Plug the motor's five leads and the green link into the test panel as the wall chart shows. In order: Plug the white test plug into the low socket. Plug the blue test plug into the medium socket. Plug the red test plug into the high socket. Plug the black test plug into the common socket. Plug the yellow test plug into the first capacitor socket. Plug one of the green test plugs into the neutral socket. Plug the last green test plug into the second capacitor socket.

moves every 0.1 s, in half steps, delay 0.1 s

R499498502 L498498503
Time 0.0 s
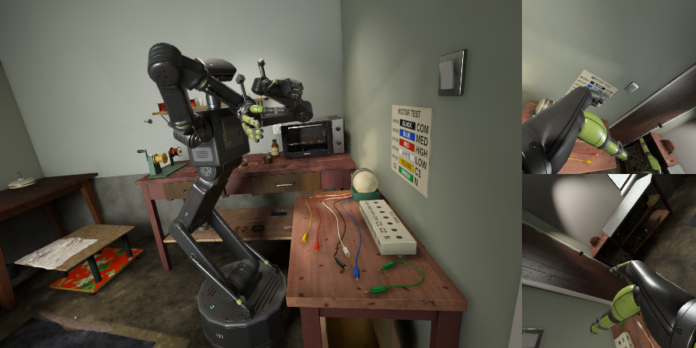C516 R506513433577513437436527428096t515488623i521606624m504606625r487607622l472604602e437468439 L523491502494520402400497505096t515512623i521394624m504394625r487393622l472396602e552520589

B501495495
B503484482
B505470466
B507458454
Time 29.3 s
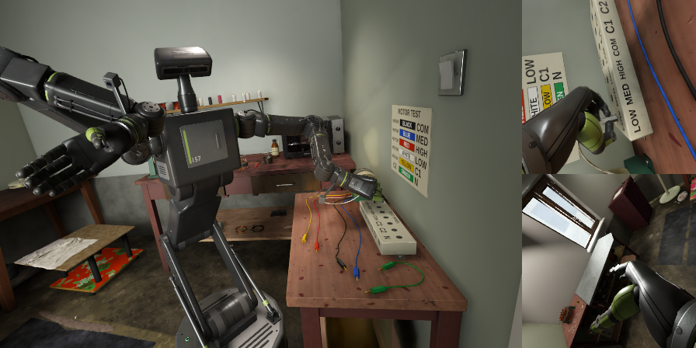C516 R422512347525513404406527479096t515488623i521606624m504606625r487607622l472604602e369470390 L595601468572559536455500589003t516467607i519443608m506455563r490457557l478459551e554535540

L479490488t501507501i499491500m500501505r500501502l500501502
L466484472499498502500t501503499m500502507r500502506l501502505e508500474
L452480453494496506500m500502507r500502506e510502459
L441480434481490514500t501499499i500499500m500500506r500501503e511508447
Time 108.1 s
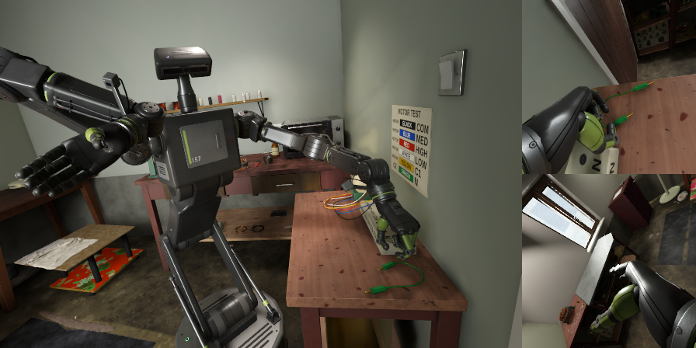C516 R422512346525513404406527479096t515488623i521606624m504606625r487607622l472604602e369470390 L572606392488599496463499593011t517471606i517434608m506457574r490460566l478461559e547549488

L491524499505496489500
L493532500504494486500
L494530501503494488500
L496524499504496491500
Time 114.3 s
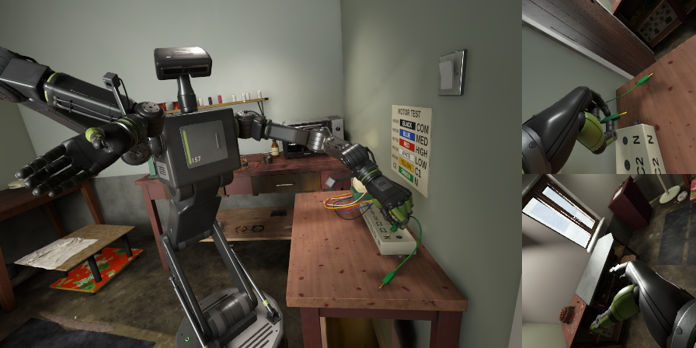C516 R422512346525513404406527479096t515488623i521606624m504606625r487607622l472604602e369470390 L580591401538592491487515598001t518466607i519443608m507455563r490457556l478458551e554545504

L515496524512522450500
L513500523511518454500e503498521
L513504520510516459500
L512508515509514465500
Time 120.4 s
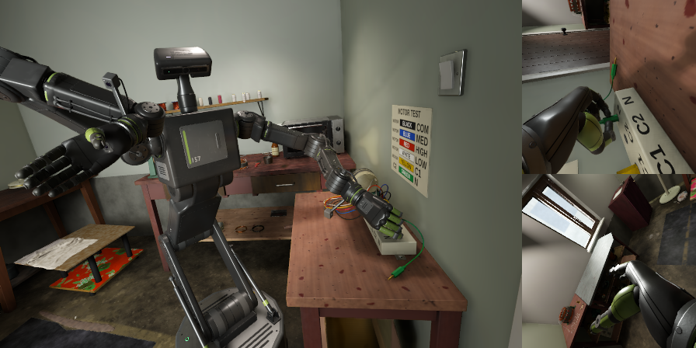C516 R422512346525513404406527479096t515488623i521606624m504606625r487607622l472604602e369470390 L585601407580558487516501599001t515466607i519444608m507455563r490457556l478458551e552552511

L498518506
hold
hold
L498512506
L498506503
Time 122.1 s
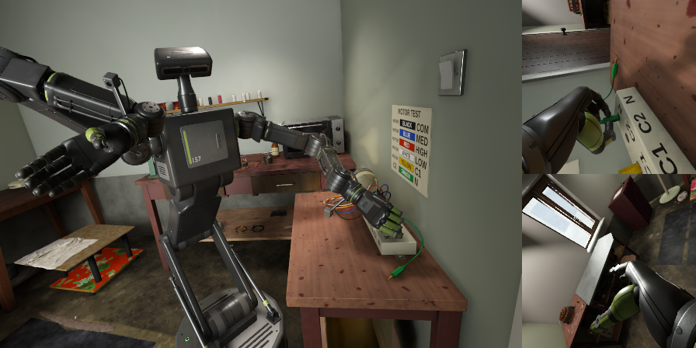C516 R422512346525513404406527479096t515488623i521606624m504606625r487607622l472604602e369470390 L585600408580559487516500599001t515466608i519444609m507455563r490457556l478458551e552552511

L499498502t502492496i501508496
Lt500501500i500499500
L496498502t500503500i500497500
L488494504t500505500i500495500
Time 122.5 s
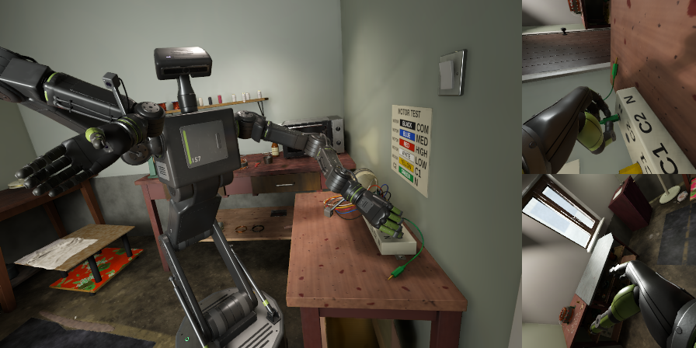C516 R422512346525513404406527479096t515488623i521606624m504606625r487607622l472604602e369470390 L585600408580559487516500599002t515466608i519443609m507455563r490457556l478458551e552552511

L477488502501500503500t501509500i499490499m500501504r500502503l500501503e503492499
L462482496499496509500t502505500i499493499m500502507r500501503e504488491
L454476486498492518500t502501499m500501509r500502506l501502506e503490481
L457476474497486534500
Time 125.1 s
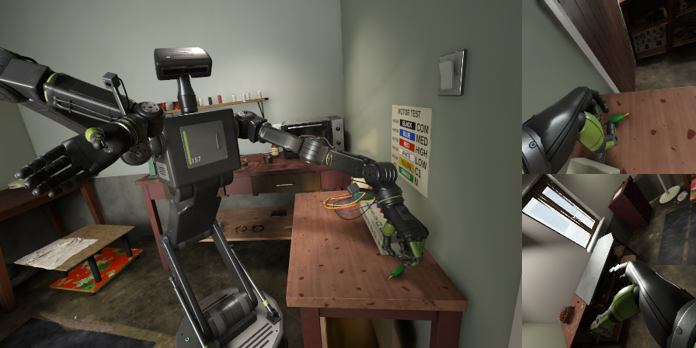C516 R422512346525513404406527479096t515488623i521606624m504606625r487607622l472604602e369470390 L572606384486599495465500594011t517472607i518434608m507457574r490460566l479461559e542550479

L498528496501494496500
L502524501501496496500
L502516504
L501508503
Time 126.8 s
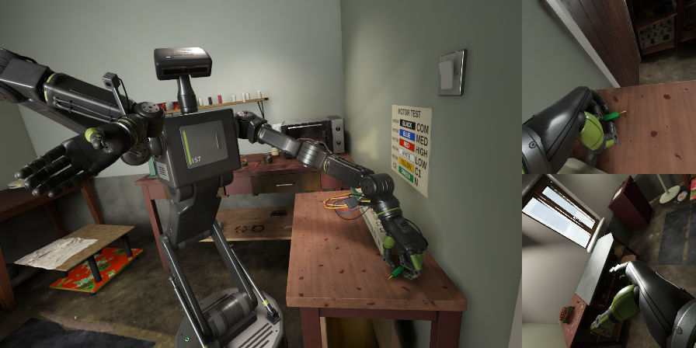C516 R422512346525513404406527479096t515488623i521606624m504606625r487607622l472604602e369470390 L572613383489599495461500592006t517469607i518438608m507457574r490460566l479461559e540553477

Lt500499500i500505500
Lt500498500i500505500
Lt500500499i500501500
Lt501499498i501502498m500500499r500500499
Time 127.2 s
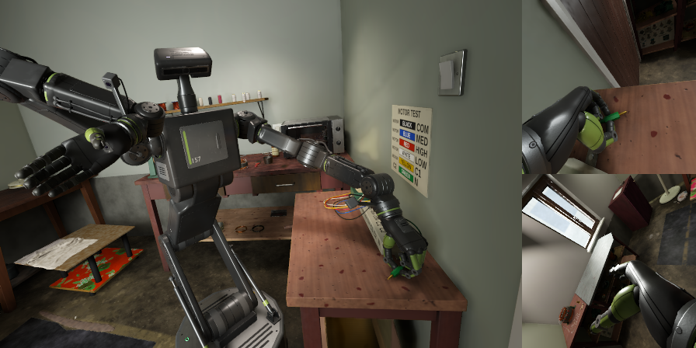C516 R422512346525513404406527479096t515488623i521606624m504606625r487607622l472604602e369470390 L572613383489599495461500592002t517467607i518442608m507457574r490460566l479461559e540553477

Lt501497497i501504497m500500497r500500497l500500498
Lt501495497i501505497
Lt500496498m500500497r500500497l501500497
Lt500495499i501505498m500500497r500500497
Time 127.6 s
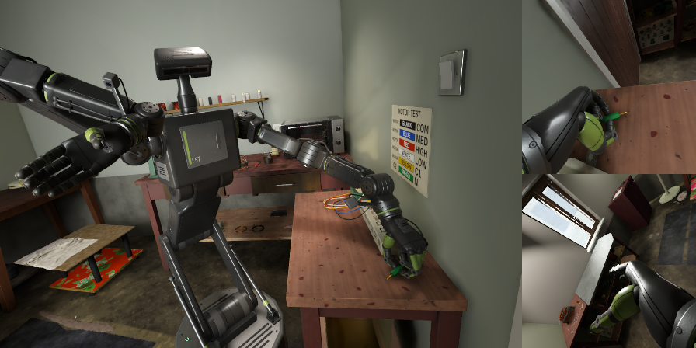C516 R422512346525513404406527479096t515488623i521606624m504606625r487607622l472604602e369470390 L572613383489599495461500592001t518466605i519443607m507457572r490460564l479461558e540553477

Lm500500497l501499498
Li501506498m500500497r500500497l500500498
Lt501495498m500500497l500500498
Lm500500497r500499497l500500498
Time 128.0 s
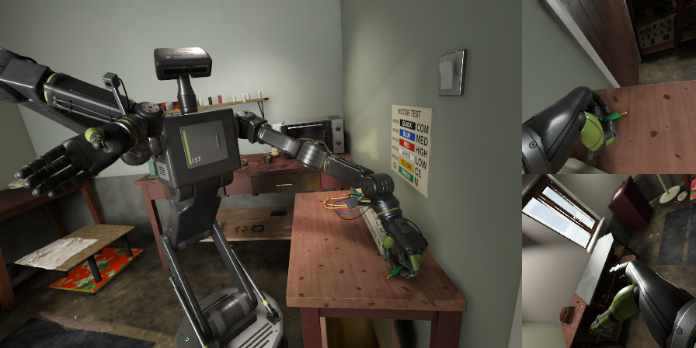C516 R422512346525513404406527479096t515488623i521606624m504606625r487607622l472604602e369470390 L572613383489599495461500592001t517466606i519443608m507457568r490460561l479460555e540553477

hold
Lm500500497r500499498l500499498
hold
hold
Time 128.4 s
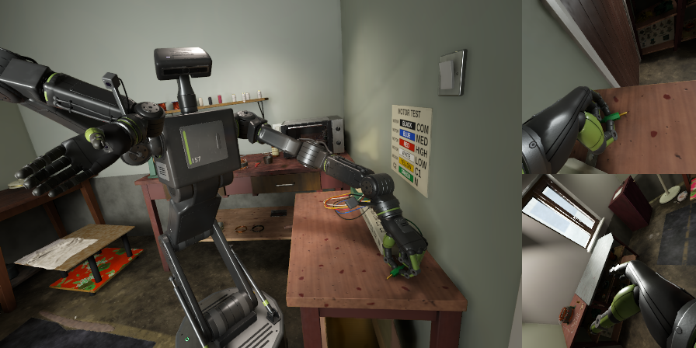C516 R422512346525513404406527479096t515488623i521606624m504606625r487607622l472604602e369470390 L572613383489599495461500592001t518466606i519444608m507457565r490459558l479460553e540553477

L499486504m500499499r500499499l500499499
L501472506
L506452513503496495500e522474517
L508438524509492489500r499499499
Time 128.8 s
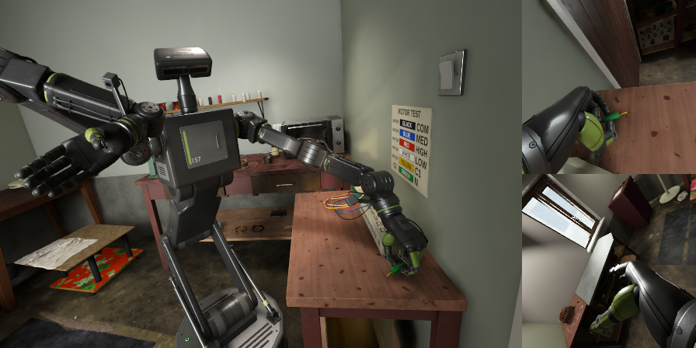C516 R422512346525513404406527479096t515488623i521606624m504606625r487607622l472604602e369470390 L573611383489599495461500592001t518466606i519444608m507456563r490459557l478459552e541552478

L511434538519484482500
L514442548527476474500
L516452552529472471500
L517462554532472471500
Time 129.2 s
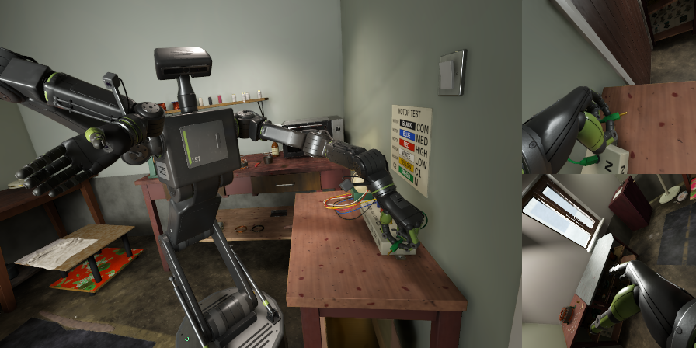C516 R422512346525513404406527479096t515488623i521606624m504606625r487607622l472604602e369470390 L575598391502600507450495587001t518466606i519444608m507456563r490458556l478459551e547544483

L517472554533472469500
L517478554533472469500
L515482553533472469500
L515486550533472469500
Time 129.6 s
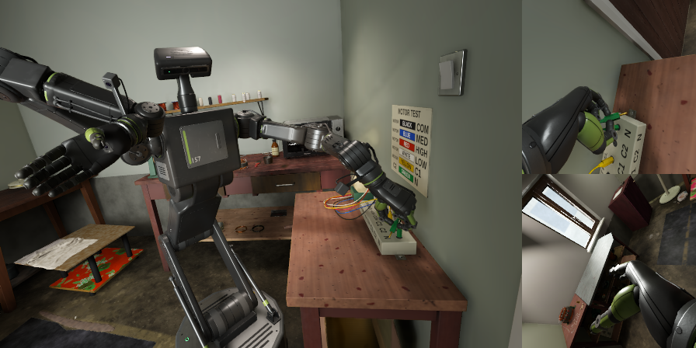C516 R422512346525513404406527479096t515488623i521606624m504606625r487607622l472604602e369470390 L580592403520593532432490572001t518466606i519444608m507456563r489458556l478459551e548539482

L515492550533472469500
L516496549532472471500
L515498543530474472500
L513502538527476474500
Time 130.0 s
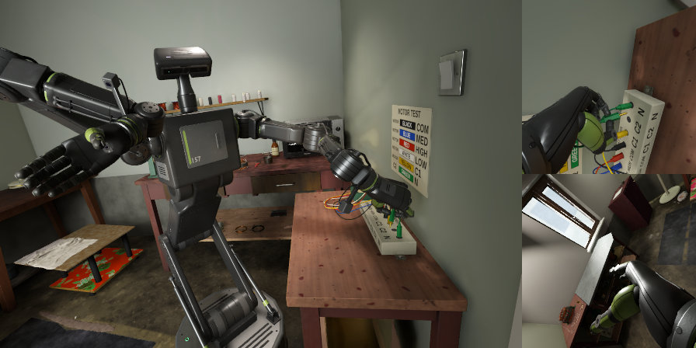C516 R422512346525513404406527479096t515488623i521606624m504606625r487607622l472604602e369470390 L584589415531576557416493554001t518466606i519444608m507456563r489458556l478459551e545538476

L512512529522480478500
L512516522516486484500
L509518516510492492500
L504516508504498498500
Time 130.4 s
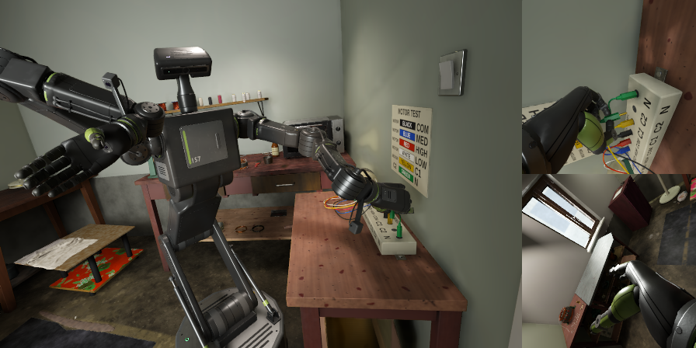C516 R422512346525513404406527479096t515488623i521606624m504606625r487607622l472604602e369470390 L587591421532560573409500541001t518466606i519444608m507456563r489458556l478459551e540540469

L502510504
hold
hold
hold
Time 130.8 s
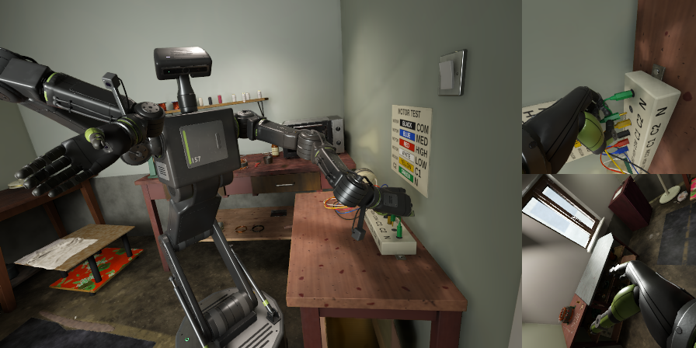C516 R422512346525513404406527479096t515488623i521606624m504606625r487607622l472604602e369470390 L588593422532559574408500540001t518466606i519444608m507456563r489458556l478459551e538542468

hold
hold
hold
L501500503
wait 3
L502502501
L504504501
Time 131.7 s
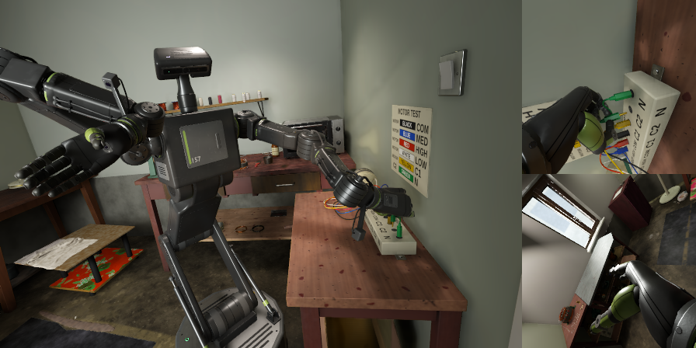C516 R422512346525513404406527479096t515488623i521606624m504606625r487607622l472604602e369470390 L588593422532559574408500540001t518466606i519444608m507456563r489458556l478459551e538542468

L506506502
L503506502
L501508503
L501506503
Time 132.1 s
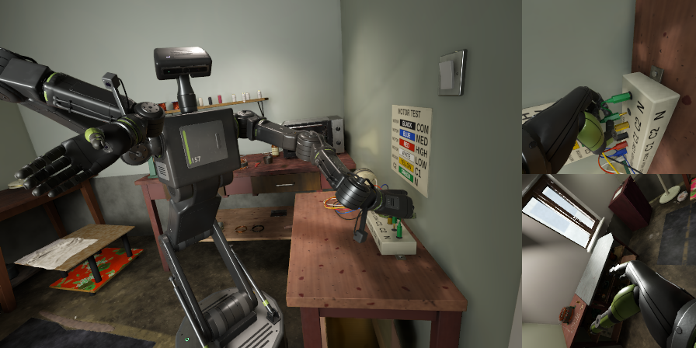C516 R422512346525513404406527479096t515488623i521606624m504606625r487607622l472604602e369470390 L589595422532559574408500540001t518466606i519444608m507456563r489458556l478459551e537543467

L501506503
L501506503
hold
hold
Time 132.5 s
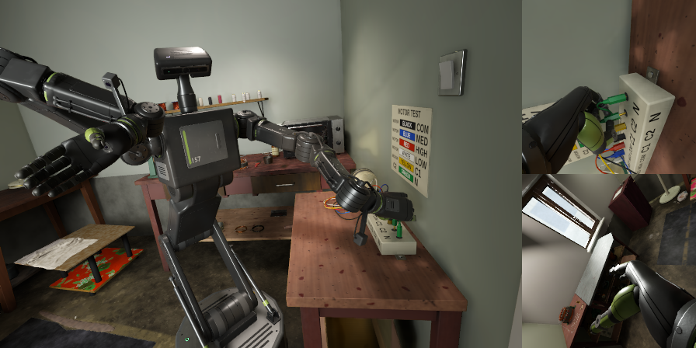C516 R422512346525513404406527479096t515488623i521606624m504606625r487607622l472604602e369470390 L589597421532559574408500540001t518466606i519444608m507456563r489458556l478459551e536544467

hold
L500500500
L498500496
L496500495
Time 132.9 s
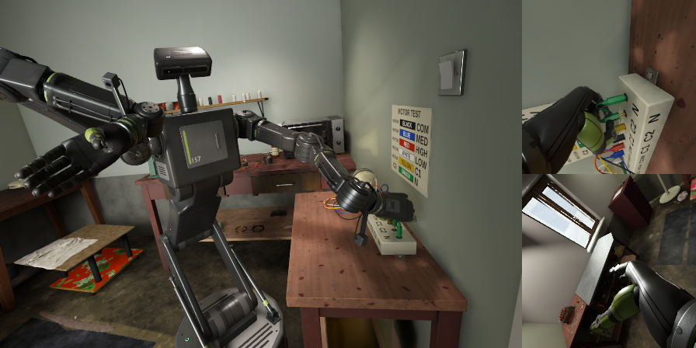C516 R422512346525513404406527479096t515488623i521606624m504606625r487607622l472604602e369470390 L589597421532559574408500540001t518466606i519444608m507456563r489458556l478459551e536544467

L495500497
hold
hold
hold
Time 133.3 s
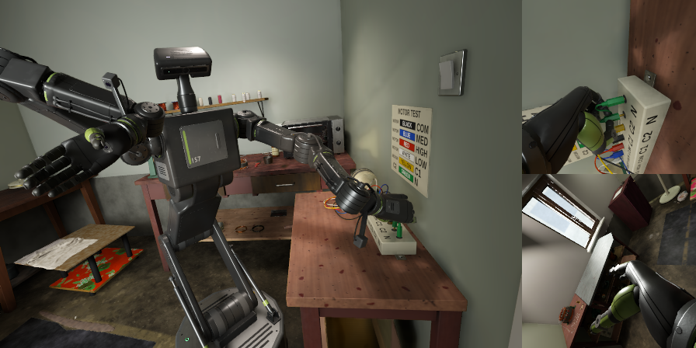C516 R422512346525513404406527479096t515488623i521606624m504606625r487607622l472604602e369470390 L588597420532559574408500540001t518466606i519444608m507456563r489458556l478459551e535544465

L499502502t501489495i502511494m500500501r500500501
L499506502t502483491i503516490l501500501
L499512502t502481489i503518488r500499500l501500500
L499512502m500499499
L498510503t503481488i504519487l500500499
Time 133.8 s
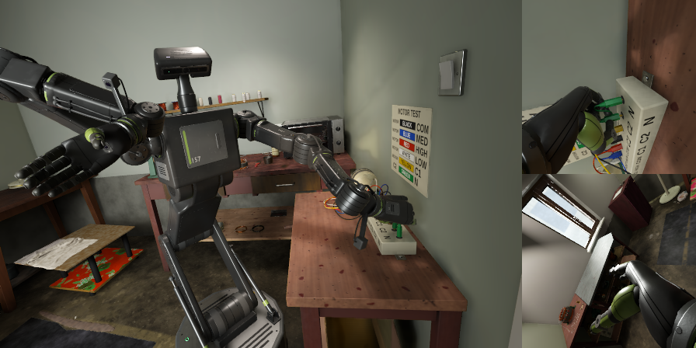C516 R422512346525513404406527479096t515488623i521606624m504606625r487607622l472604602e369470390 L588599420532559574408500540001t517465606i519444608m507456564r490458557l478459552e534545465

L499508504
Li504519487r500500499
hold
hold
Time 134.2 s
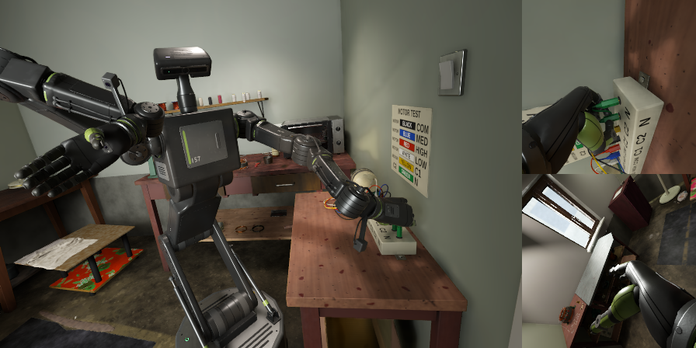C516 R422512346525513404406528479096t515488623i521606624m504606625r487607622l472604602e369470390 L588600420532559574408500540001t517465606i518444608m507455563r490457556l478459551e533545464

hold
hold
L501502503
L501504503
L499506504
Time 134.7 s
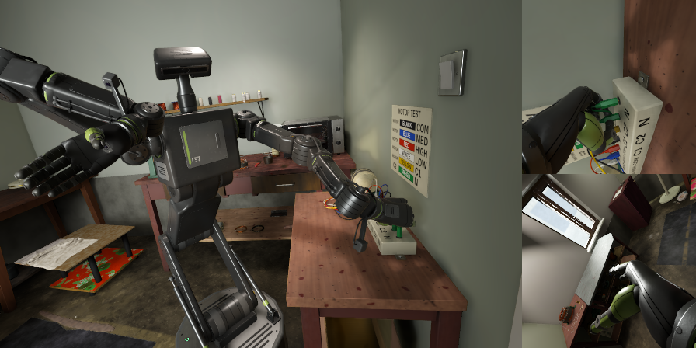C516 R422512346525513404406527479096t515488623i521606624m504606625r487607622l472604602e369470390 L588600420532559574408500540001t517465606i519444608m507455563r490457556l478459551e533546464

L499508504
L499512504
L499516504
L499520504
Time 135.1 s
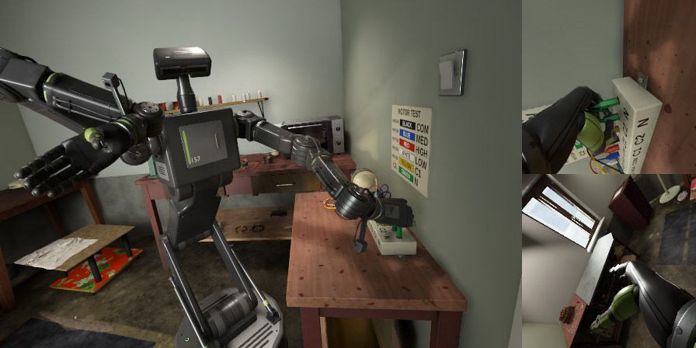C516 R422512346525513404406528479096t515488623i521606624m504606625r487607622l472604602e369470390 L588600420533559574408501540001t517465606i518444608m507455563r490457556l478459551e533546464

L498524506
hold
hold
hold
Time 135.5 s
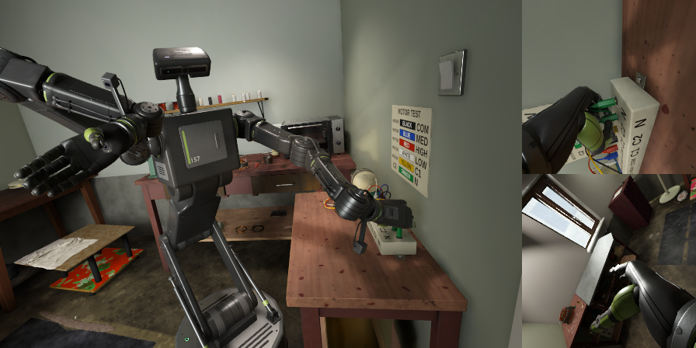C516 R422512346525513404406528479096t515488623i521606624m504606625r487607622l472604602e370470390 L588601420533559574408501540001t515465605i518444608m507455563r490457556l478459551e532547464

L499512504
L499506504
L499500504e504492501
L499494504
L499492504
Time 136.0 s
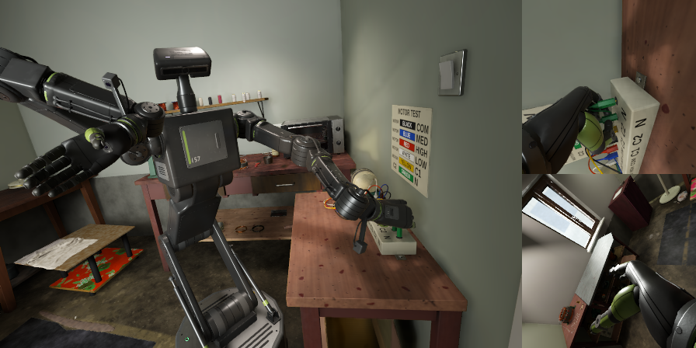C516 R422512346525513404406527479096t515488623i521606624m504606625r487607622l472604602e370470390 L588601420532559574408500540001t515465606i518444608m507455563r490457556l478459551e533546464

L499492504
L501492503
hold
hold
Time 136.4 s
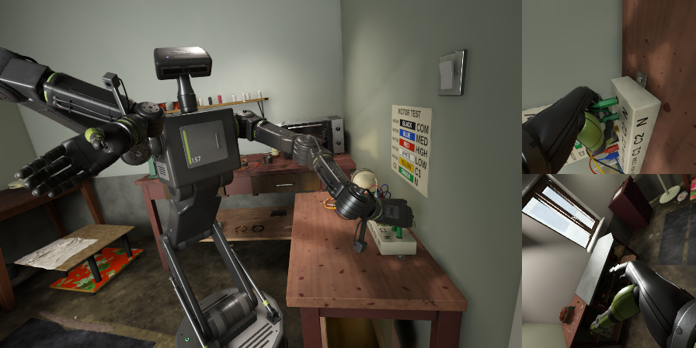C516 R422512346525513404406527479096t515488623i521606624m504606625r487607622l472604602e369470390 L588601420532559574408500540001t517465606i519444608m507455563r490457556l478459551e534545465

hold
L501496503t503481489i504518488
L501498503t502488494i503510492m500501503r500501502l500501501
Lt501499499i500498498m500502507r500501503l501502506
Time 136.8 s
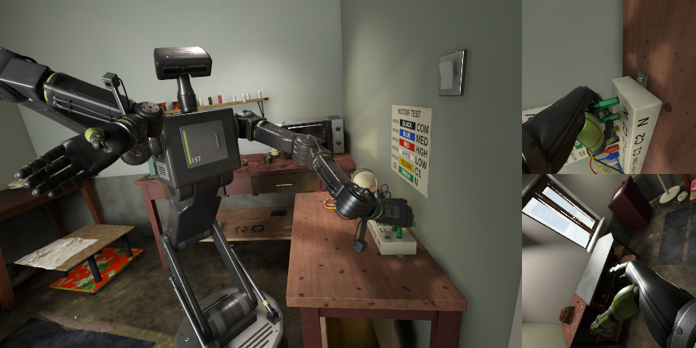C516 R422512346525513404406527479096t515488623i521606624m504606625r487607622l472604602e369470390 L588600420532558574408500540001t517465606i519444609m507455563r490457556l478459551e534545465

Lt500506500i498491499m499500508r500501506l501502505
Lt499507500i493490499m500501508r500501505
L499500502t499508501i496491500l500500502
L498498496t500503501i498497500m500500502r500500502l500500502
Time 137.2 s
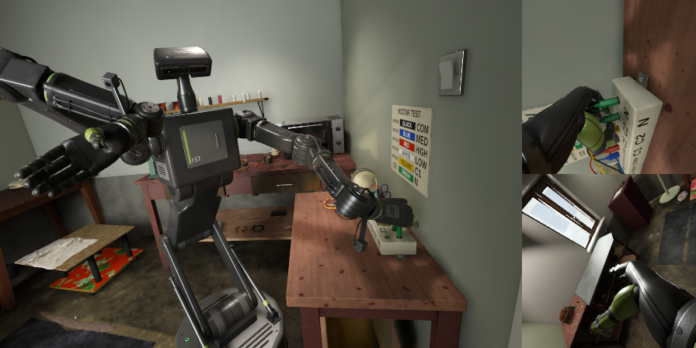C516 R422512346525513404406528479096t515488623i521606624m504606625r487607622l472604602e369470390 L588600420532559574408500540010t517471606i518435608m506456572r490459562l479461556e534545464

L498494489m500500502r500500502
L497490479t500499500i500502500r500500502l501500502
L496490471i500501500r500500502
L494494470l501500502
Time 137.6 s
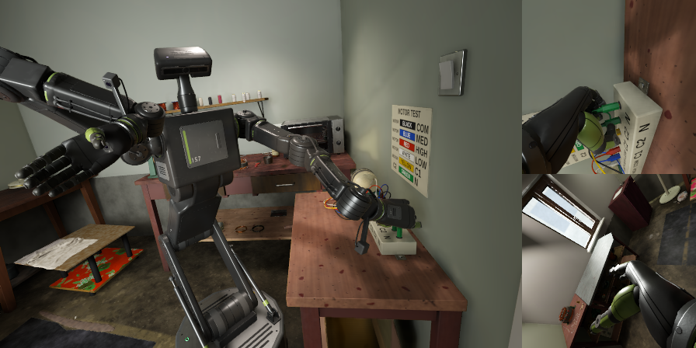C516 R422512346525513404406527479096t515488623i521606624m504606625r487607622l472604602e369470390 L588600417532558575408500539012t517473607i517434608m506457575r490459564l479461558e530545461

L491498475t500499500r500501501l500500501
L488498485r500501501e438502459
Le474500485
Lm500500495
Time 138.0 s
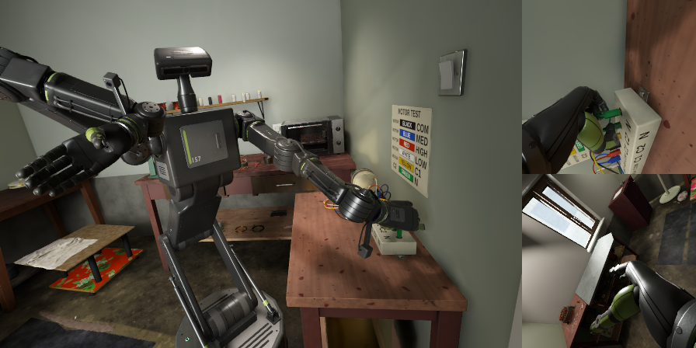C516 R422512347525513404406527479096t515488623i521606624m504606625r487607622l472604602e369470390 L588599413531559575408500538012t517472607i517434608m506456578r490460566l479461560e517544451

hold
hold
L490496493500502500500m500501495
Lm500501495
L491488492m500501494e515496510
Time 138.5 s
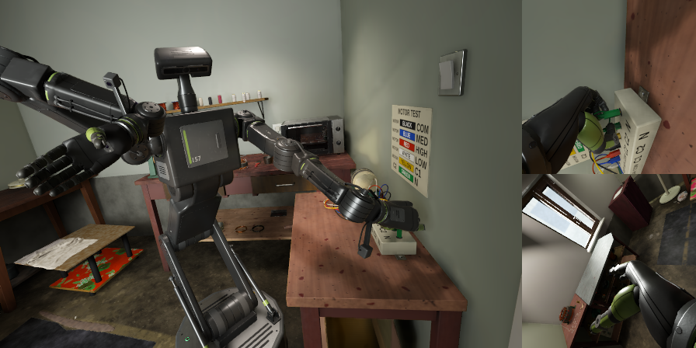C516 R422512347525513404406527479096t515488623i521606624m504606625r487607622l472604602e369470390 L588599413531559574408500539011t517471607i517434608m506456577r490460566l479461560e516544451

L491480492500504500500e544490527
L493470493501512498500m500500494
L492464490501522498500m500500494
L491470492501526498500m500499495
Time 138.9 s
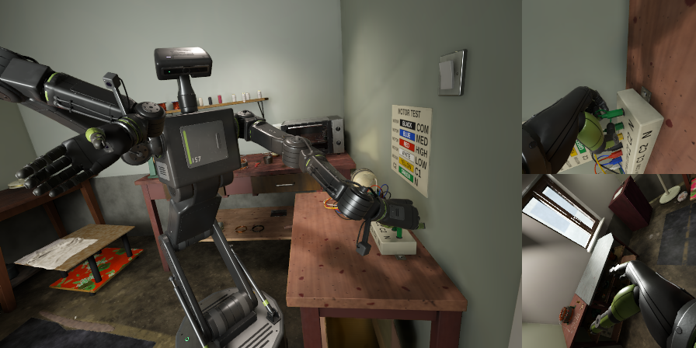C516 R422512346525513404406527479096t515488623i521606624m504606625r487607622l472604602e369470390 L588597412534559573409500542011t517471607i517434608m506457574r490460566l479461560e526543456

L493478493500528500500i500501500m500499497
L491486492500530500500m500499499
L491492492500530500500m500500501
L488498492500530500500m500500502
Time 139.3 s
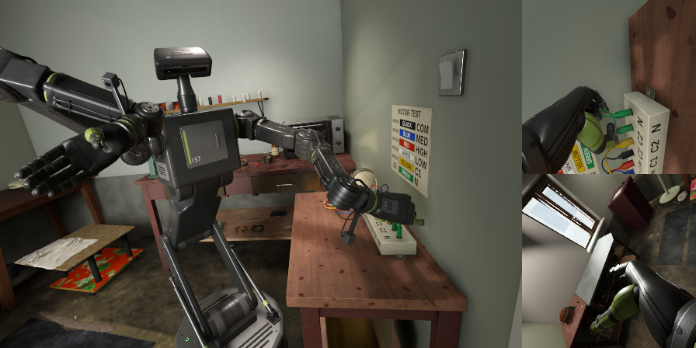C516 R422512346525513404406527479096t515488623i521606624m504606625r487607622l472604602e369470390 L587593410549559565420500560012t517471607i517433608m506456570r490460566l479461560e537540466

L488504492500528500500m500501504
L486512493500524500500i500502499m500500502
L486520493500520500500m500500502
L489518495500512500500
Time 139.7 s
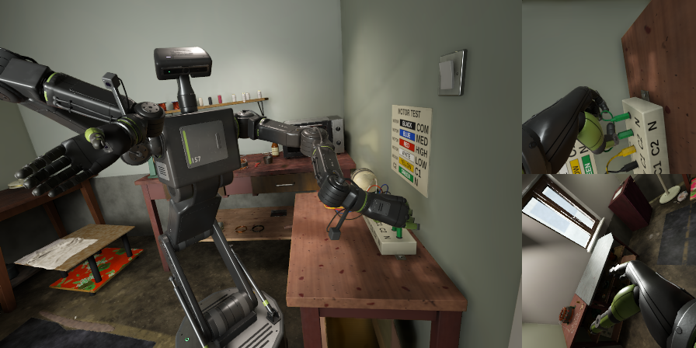C516 R422512346525513404406527479096t515488623i521606624m504606625r487607622l472604602e369470390 L584594407561559553434500575011t517472607i517434608m506457573r490460566l479461560e542540472

L496514499i500501499
L499508502i500499500m500500501
L501502503
hold
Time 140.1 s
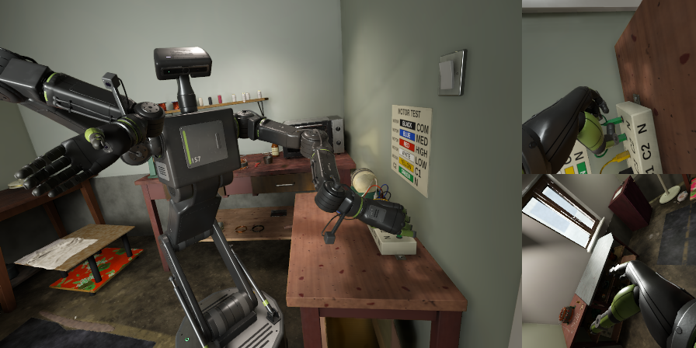C516 R422512346525513404406527479096t515488623i521606624m504606625r487607622l472604602e369470390 L583598406564559550438500579011t517471607i518435607m506457574r490460566l479461560e542542473

hold
L506500506t500499499i500501499
L511504512499498502500t500496498i500504498m500500499r500500499l500500499
L515504517t500498499i500502499m500499500r500499500l501500500
L515504517t501496499i501504499m500500498r500500498l501500498
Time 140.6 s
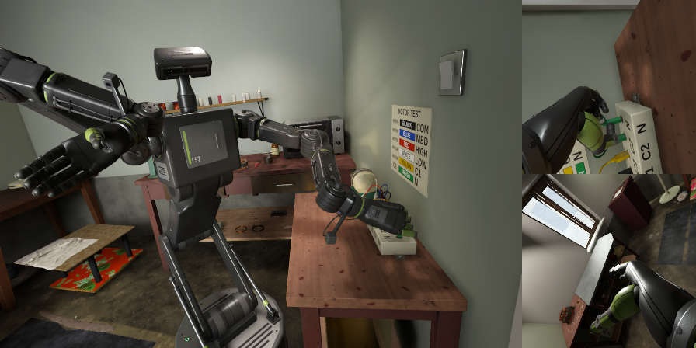C516 R422512346525513404406527479096t515488623i521606624m504606625r487607622l472604602e369470390 L584599407563559550438500578009t517470606i518435607m506457574r490460566l478461559e542542474

L513502513t501493498i501506498m500500497r500500497l501500497
L508498510i501506498r500500497
Lt499503502i499498502m500500502r500500502l500500502
Lt499506502m500500502r500500502l500500502
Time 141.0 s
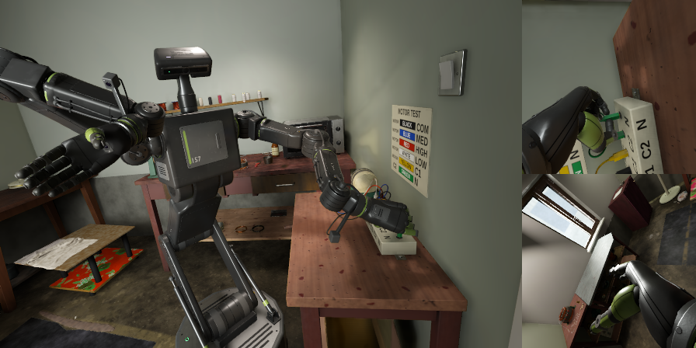C516 R422512346525513404406527479096t515488623i521606624m504606625r487607622l472604602e369470390 L587599410563559550438500578001t518465604i519440605m506457571r490460563l479461557e544543476

Lt499507502i499495502m500500502r500500502
Lt500503501i500498501m500500502r500500501l500500501
Lt500496500i500505500
Li500505500
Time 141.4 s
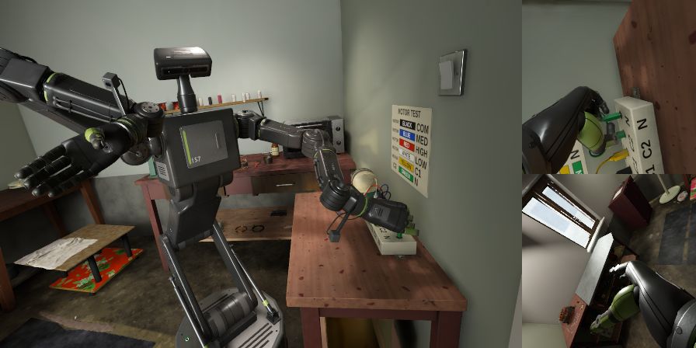C516 R422512346525513404406527479096t515488623i521606624m504606625r487607622l472604602e369470390 L587599410563559550438500578010t517471607i518436608m506457573r490460565l479461559e544542476

Lt500495500i500505500
Lt500497500i501505500
Li500501500
Lt501500498i501503498m500499500
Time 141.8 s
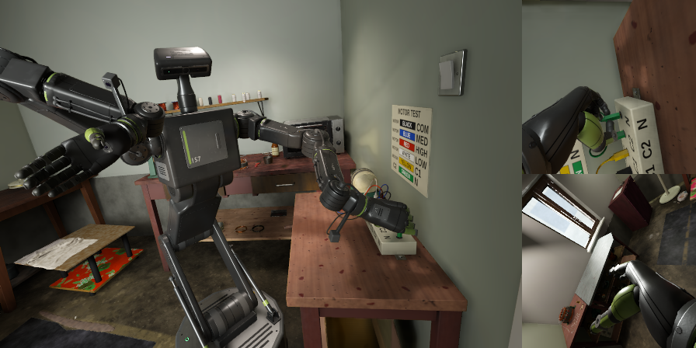C516 R422512346525513404406527479096t515488623i521606624m504606625r487607622l472604602e369470390 L587599409563559550438500578002t517466607i518441609m506457574r490460566l479461560e544542476

Lt501496497i501507496m500500498r500500498l500500498
Lt501492495i502510494m500500497r500500497l501500497
Lt500493497i501508496m500500497
Li502508496m500500497r500500497l501499497
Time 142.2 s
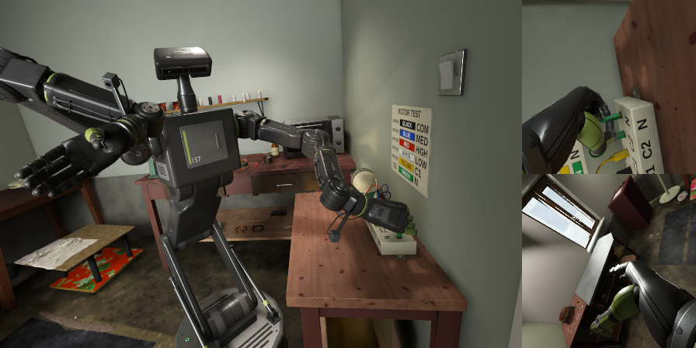C516 R422512346525513404406527479096t515488623i521606624m504606625r487607622l472604602e369470390 L587599409563559550438500578001t518466606i519443607m506457572r490460564l479461558e544542476

Lm500500497r500500497
Lt500496498i501506498m500500497l500500498
Lm500500497r500500497l500500498
Lt500495497m500500497l500500498
